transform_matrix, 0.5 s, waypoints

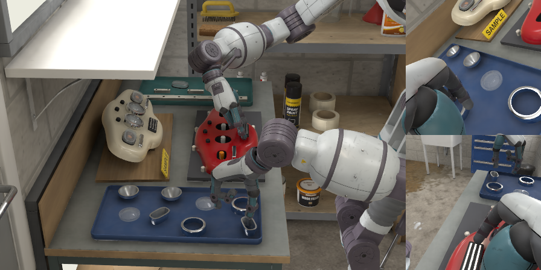R 434 -32 70, -47 2 -88, 1 100 1, 50, tips 21 8 154, 21 102 155, 9 56 79. L 457 386 68, -1 0 -100, -90 43 1, 41, tips 22 -16 153, 21 -100 155, 8 -54 93. Base. Camera 451 1592 925, 6 -88 -48, -100 -6 -1
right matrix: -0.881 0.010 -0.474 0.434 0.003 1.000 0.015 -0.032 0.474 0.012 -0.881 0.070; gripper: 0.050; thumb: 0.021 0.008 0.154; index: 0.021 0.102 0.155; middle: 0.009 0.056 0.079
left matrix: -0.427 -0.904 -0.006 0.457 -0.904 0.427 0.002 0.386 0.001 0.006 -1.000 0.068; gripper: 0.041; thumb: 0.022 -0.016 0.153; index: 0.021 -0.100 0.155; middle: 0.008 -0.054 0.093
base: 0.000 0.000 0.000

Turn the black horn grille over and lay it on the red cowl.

right matrix: -0.881 0.010 -0.474 0.433 0.003 1.000 0.015 -0.032 0.474 0.012 -0.881 0.070; gripper: 0.035; thumb: 0.021 0.019 0.153; index: 0.022 0.092 0.155
left gripper: 0.042; thumb: 0.022 -0.015 0.153; middle: 0.008 -0.054 0.094
